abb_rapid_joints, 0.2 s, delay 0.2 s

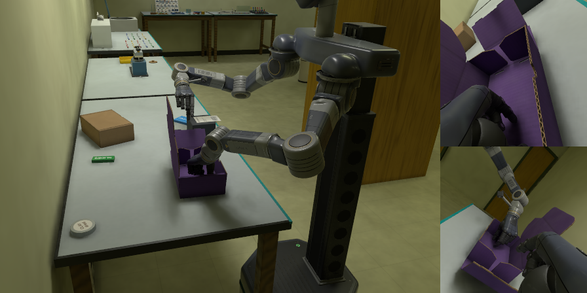R joints 63 61 -64 73 118 -97 -79, 456 -250 152, 1 44 -90, 0 90 44, 70, tips 16 -10 124, 15 105 124, 6 44 74, -10 41 66, -22 39 59. L joints 44 73 -103 94 86 -44 -24, 456 62 18, 0 0 -100, -34 94 0, 20, tips 15 -22 125, 15 -70 126, 6 -43 74, -10 -40 66, -22 -39 59. Torso joints 541. Base. Camera 677 1198 677, -22 -89 -41, -97 23 2
T_ROB_R: MoveAbsJ [63.5,61.1,-63.7,73.1,117.7,-97.2,-79.2], vmax, fine, tool0;
T_ROB_R: g_MoveTo 69.9;
T_ROB_R: Set_thumb [15.5,-10.5,123.6];
T_ROB_R: Set_index [15.4,105.0,124.0];
T_ROB_R: Set_middle [6.5,44.0,73.9];
T_ROB_R: Set_ring [-10.2,40.6,66.4];
T_ROB_R: Set_little [-21.7,38.8,59.3];
T_ROB_L: MoveAbsJ [44.4,72.8,-103.0,94.4,86.0,-43.9,-24.0], vmax, fine, tool0;
T_ROB_L: g_MoveTo 20.1;
T_ROB_L: Set_thumb [14.7,-21.7,125.4];
T_ROB_L: Set_index [14.7,-70.5,126.0];
T_ROB_L: Set_middle [5.8,-43.0,73.9];
T_ROB_L: Set_ring [-9.9,-40.1,66.2];
T_ROB_L: Set_little [-21.7,-38.9,59.5];
Set_torso [541.0];
Set_base [0.0,0.0,0.0];

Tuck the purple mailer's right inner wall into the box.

T_ROB_R: MoveAbsJ [63.3,60.6,-63.7,71.5,117.4,-97.7,-80.6], vmax, fine, tool0;
T_ROB_R: g_MoveTo 67.3;
T_ROB_R: Set_thumb [15.3,-10.0,123.1];
T_ROB_R: Set_index [15.4,104.0,123.9];
T_ROB_R: Set_middle [6.5,44.0,73.7];
T_ROB_R: Set_ring [-10.2,40.6,65.9];
T_ROB_R: Set_little [-21.4,38.8,59.3];
T_ROB_L: MoveAbsJ [44.8,71.8,-103.7,93.9,85.9,-43.4,-25.0], vmax, fine, tool0;
T_ROB_L: g_MoveTo 18.3;
T_ROB_L: Set_thumb [15.8,-22.0,125.1];
T_ROB_L: Set_index [15.7,-68.4,124.9];
T_ROB_L: Set_middle [5.7,-43.1,74.2];
T_ROB_L: Set_ring [-10.0,-40.2,65.8];
T_ROB_L: Set_little [-21.3,-39.0,59.2];
